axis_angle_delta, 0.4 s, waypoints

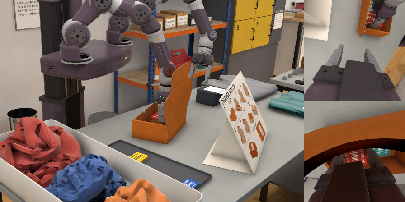R 361 51 53, -1 -1 -100, 0 -100 1, 69. L 454 241 189, 0 -50 -86, -100 0 0, 66. Base. Camera 929 -1506 731, -35 87 -34, 92 39 3

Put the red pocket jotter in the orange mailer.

right position: 0.0 0.0 -3.8; rotation: 0.70 -0.71 -0.01 0.6; gripper: 6.0
left position: 0.0 0.0 0.0
base: 0.0 0.0 0.0
